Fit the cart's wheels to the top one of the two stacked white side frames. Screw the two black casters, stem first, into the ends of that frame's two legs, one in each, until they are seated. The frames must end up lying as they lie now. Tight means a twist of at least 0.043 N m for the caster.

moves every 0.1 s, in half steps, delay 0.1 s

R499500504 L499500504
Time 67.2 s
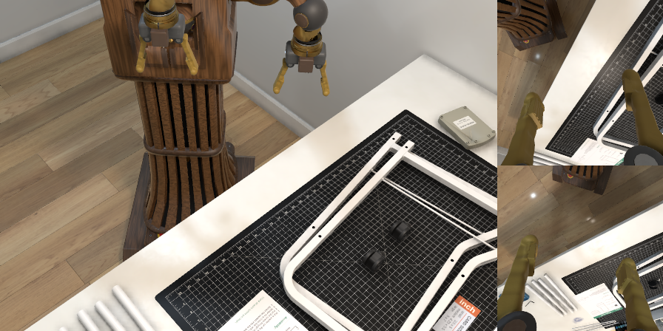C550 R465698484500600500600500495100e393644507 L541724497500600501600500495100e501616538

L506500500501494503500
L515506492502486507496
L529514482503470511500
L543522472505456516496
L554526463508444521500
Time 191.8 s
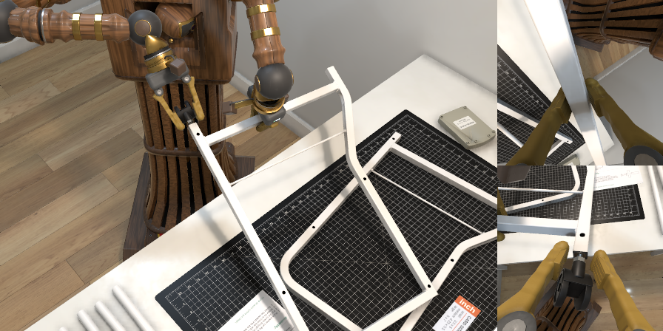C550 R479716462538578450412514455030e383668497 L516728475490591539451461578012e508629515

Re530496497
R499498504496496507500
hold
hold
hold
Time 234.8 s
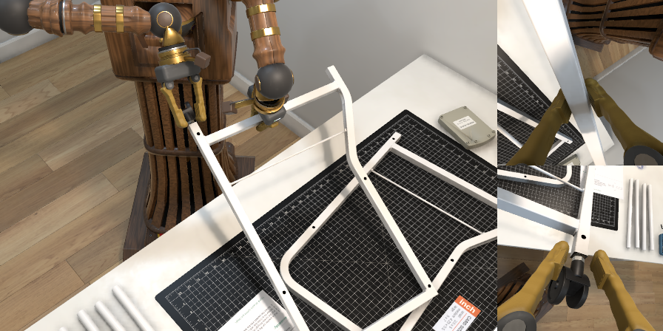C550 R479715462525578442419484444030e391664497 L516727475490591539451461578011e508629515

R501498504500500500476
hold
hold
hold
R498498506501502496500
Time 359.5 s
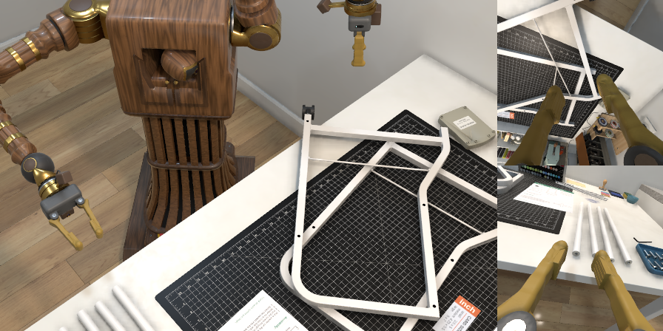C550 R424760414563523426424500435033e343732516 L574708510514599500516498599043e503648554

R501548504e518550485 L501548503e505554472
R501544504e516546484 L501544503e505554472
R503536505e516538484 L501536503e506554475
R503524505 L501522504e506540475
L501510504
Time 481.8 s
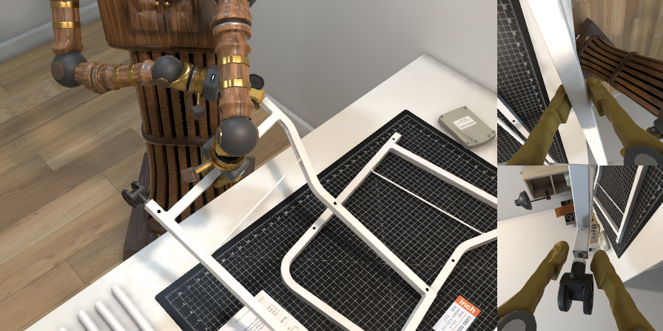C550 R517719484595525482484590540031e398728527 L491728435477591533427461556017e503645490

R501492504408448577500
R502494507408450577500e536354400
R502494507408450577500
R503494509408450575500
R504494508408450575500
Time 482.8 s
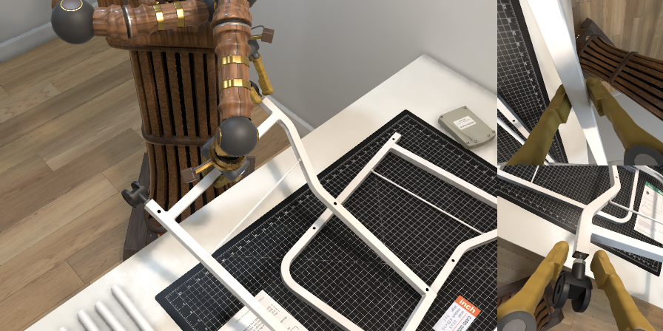C550 R518717485543576452445481419030e421669496 L491728435477591533427461556017e503645490

R503498505465482529500
hold
hold
hold
R496500507500500500492
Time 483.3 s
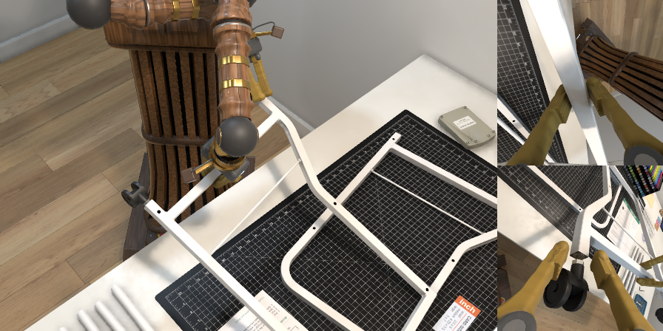C550 R518717485536572440460454421030e430661498 L491728434477591533427461556017e503645490

R494502506500500500479
hold
hold
R498500506
R498500506505502497500
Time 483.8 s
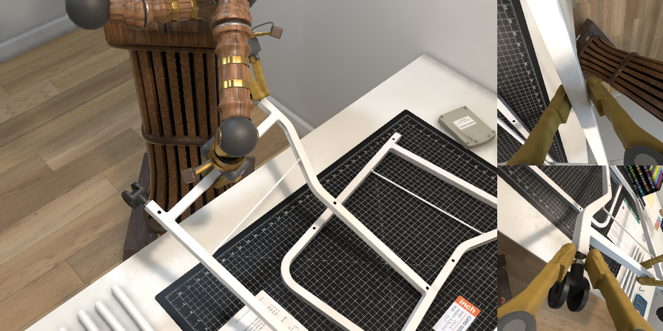C550 R517718485536572440460454421014e429662498 L491728434476591533427461556017e503645490

R499500504525514481495
R497498503548526461500
R497498501566536446500
R497498503572538441500
R498498506572540439500
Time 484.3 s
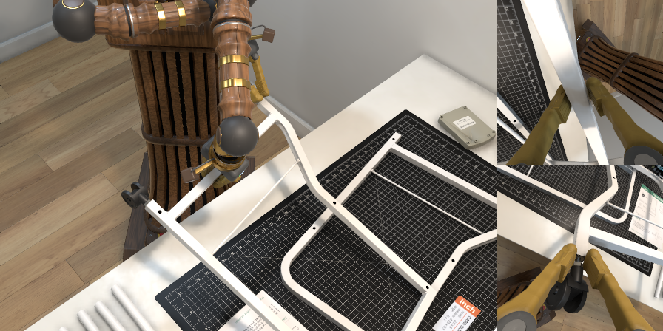C550 R517718484546577456440490420009e421668496 L491728434476592532427461556017e503645490

R496500505572540441500
R496500505558532451500
R497500503535518471500
hold
R502500507
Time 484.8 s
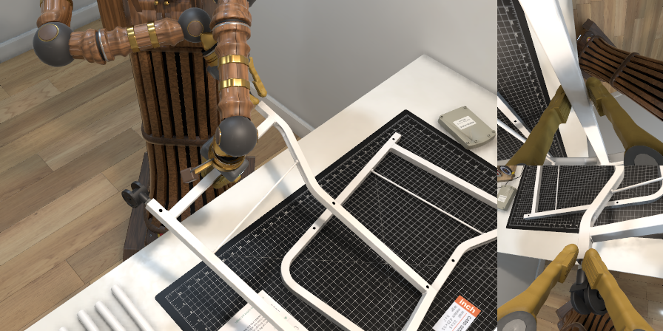C550 R516718484565572476430544443008e407685496 L491728434477592532427461556017e503645490

hold
hold
R499498504500500500522 L503500522504498499500
hold
hold
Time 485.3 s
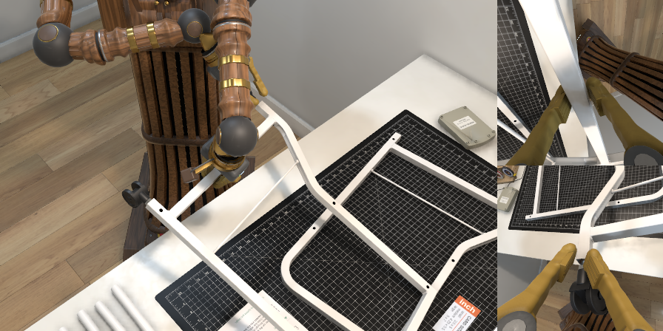C550 R516718484565572476430544444019e407685496 L491728434477592533427461556017e503645490

hold
hold
hold
hold
L503500524502500501500
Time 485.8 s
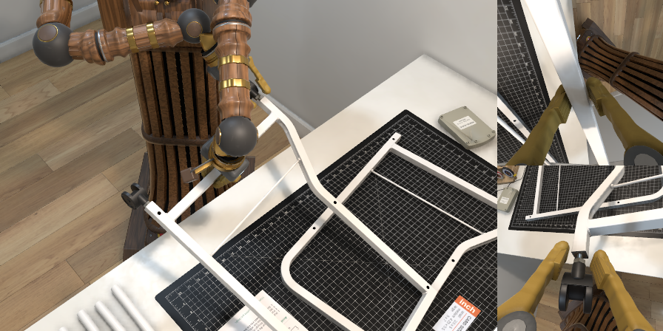C550 R516718484565572476430544444030e407685496 L491728434477592533427461556018e503645490

L505502525
hold
hold
hold
hold
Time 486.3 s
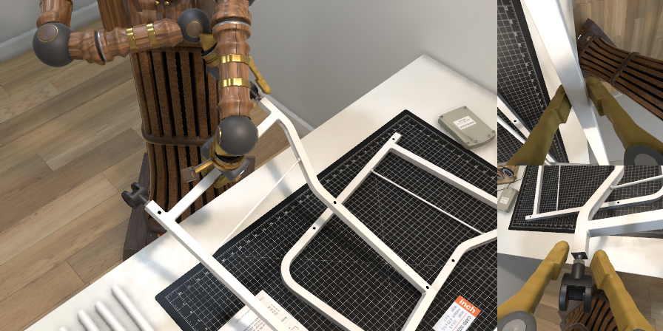C550 R516717484565572476430544444030e407685496 L491728434477592532427462557018e503644490

hold
hold
R500500506472486522500
R501500509445470545500
R505498510426460560500
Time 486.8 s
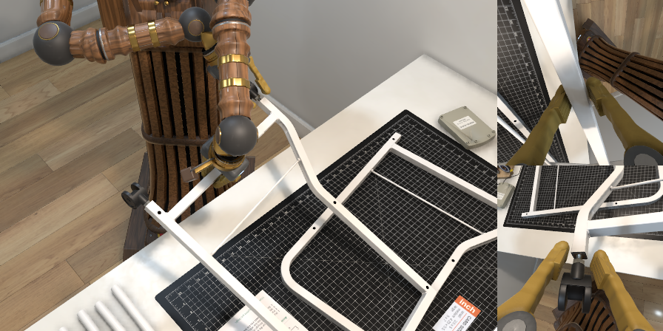C550 R516718484562574473430535437030e407684496 L491728434477592532427462557018e503644490

R505500510422458565500
R502500507422458565500
R502500507426460560500
R500498506449474542500
R500498506474488521500
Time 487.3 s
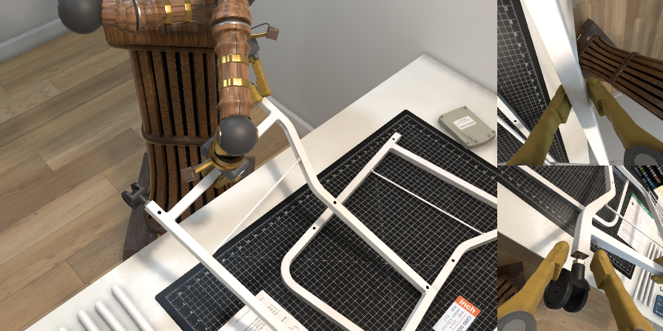C550 R517718485539573444456461419030e425663497 L491728434477592532427462557018e502644490

hold
hold
hold
R500496506502500501492
R497494510502500501479
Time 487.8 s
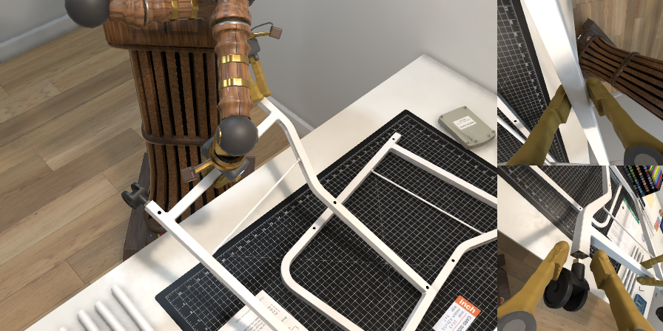C550 R517718485536572440460454421030e429660498 L491728434477592532427462557018e503644490

hold
hold
R500498506
R500498506504502495500
R498498506524514478500
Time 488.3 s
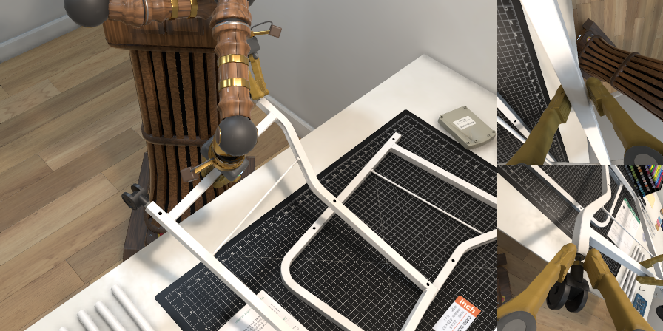C550 R517717485536572441460454420012e429660498 L491728434477592532427462557018e502644490

R499498504549526459500
R497498503565536448500
R497498503572538441500
R497500503568538444500e415596496
R497500503548526461500
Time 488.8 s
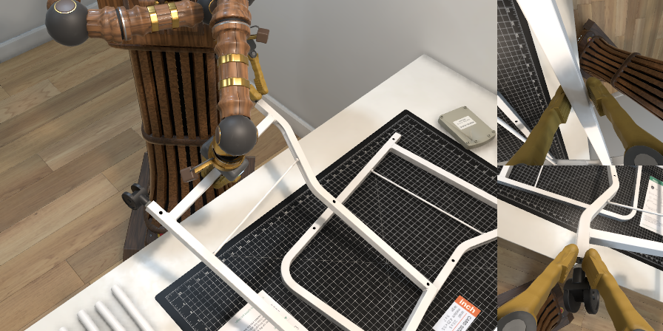C550 R517717485551577462436504424008e418670495 L491728434477592532427462557018e502644490

hold
hold
hold
hold
R499498504500500500500 L504500520502500501500
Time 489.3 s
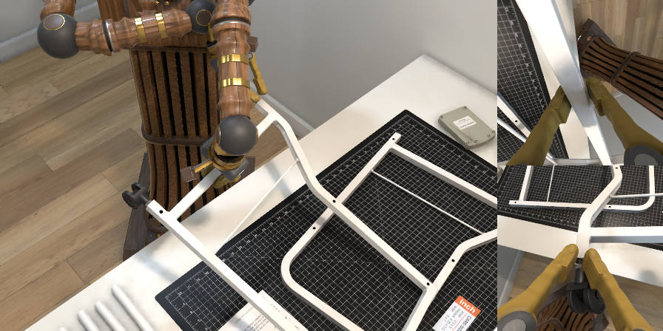C550 R516717484557576469431524431008e411678495 L491728434477592532427462557018e502644490

R499498504500500500522
hold
hold
hold
hold
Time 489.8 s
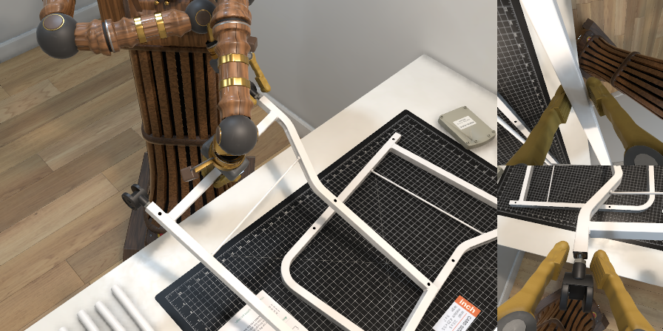C550 R516717484558576469431524431030e411678495 L491728434477592532428462557018e503644490

L503502522
hold
hold
R502500507469484526500
R503500509437466551500
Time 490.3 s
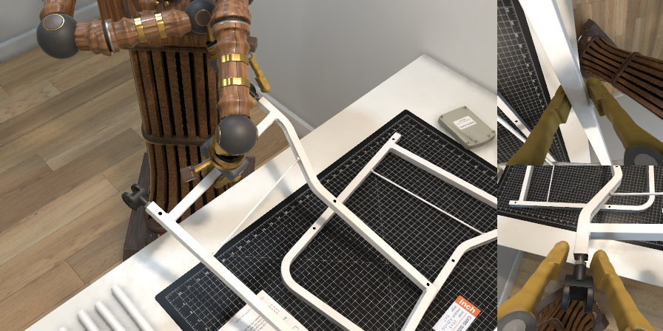C550 R516717484557576469431524431030e411678495 L491728434477592532427462557018e502644490

R505500512414454571500
R503500509414454571500
R500498506440468550500
hold
hold
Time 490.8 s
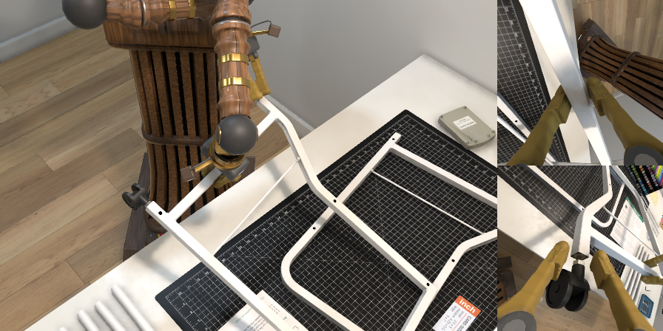C550 R517717485537572441459455420030e428661498 L491728434477592532428462558018e502644490

hold
hold
R496502505501496498500
R490506505503494497492
R491506503503494497500
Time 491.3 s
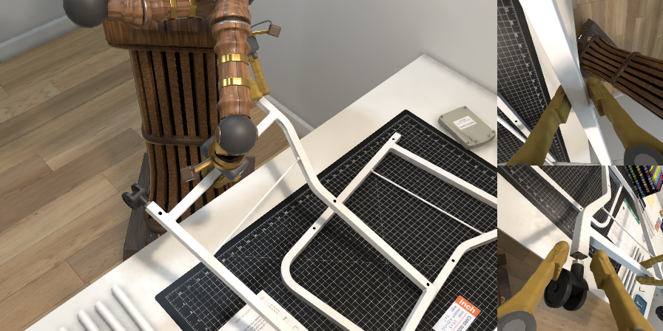C550 R516717485537572441461454420030e428660498 L491728434477592532428462557018e502644490

hold
hold
R499498504500500500487
hold
hold
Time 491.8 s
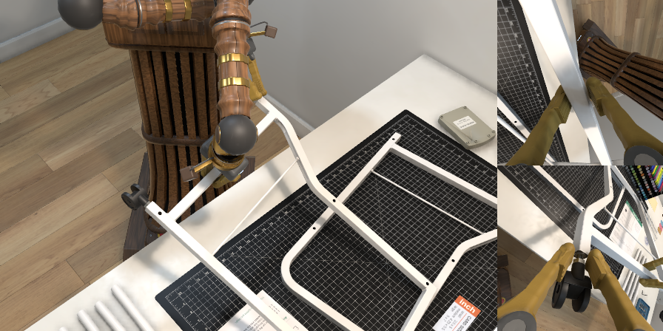C550 R516718485540572443462456419015e426661497 L491728434477592532427462557018e502644490

hold
hold
R498500506500500500494
R498500506500500500504
hold
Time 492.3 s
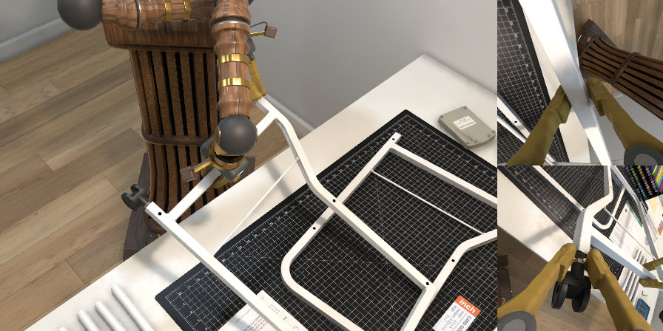C550 R516718485540572443462456418014e425661497 L491728434477592532427462557018e502644490

hold
hold
hold
R498498506502500501510
R498498506501500503508
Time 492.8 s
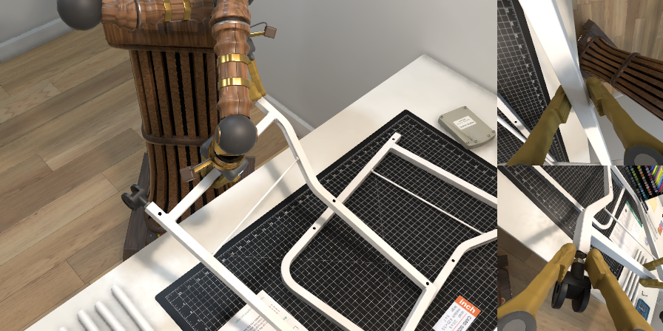C550 R515718485540572443462456418017e425661497 L491728434477592532427462557018e502644490

R497498503
R497500503500502500486
hold
R499500504500500500500
hold
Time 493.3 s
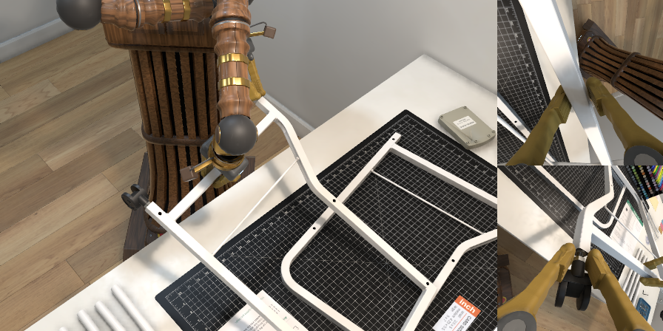C550 R515718485539572443462457418015e425661497 L491728434477592532427462557018e502644490

hold
hold
hold
hold
R499498504497498503510
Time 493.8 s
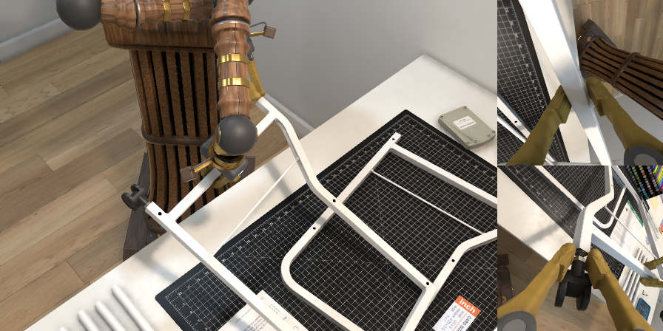C550 R515718485539572443462456418015e425661497 L491728434477592532427462557018e502644490

R499498504494496504494
R501498504494496504500
hold
hold
R499498504503502497500
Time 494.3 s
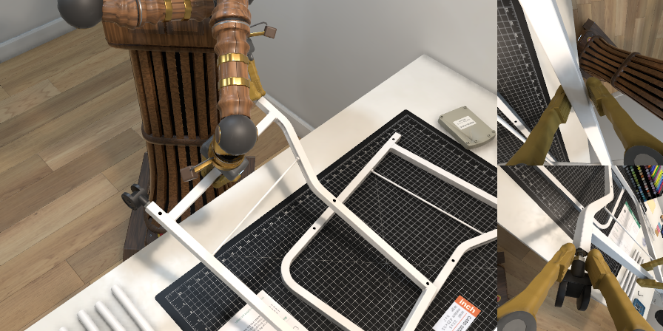C550 R515718485539572442465453419015e426660497 L491728434477592532427462557018e502644490

R499498502525514481494
R500498500550526464500
R498498499569536451500
R499498497574540446500
R499500497575540444500
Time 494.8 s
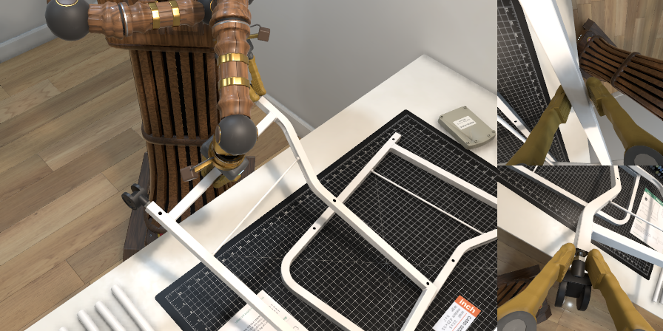C550 R515718485550578462443496418015e415670495 L491728434477592532427462557018e502644490

R499500497575540444500e422602508
R497500497575540444500
R496500499575540444500
R496502499575542444500 L504500520
R496502501575542444500
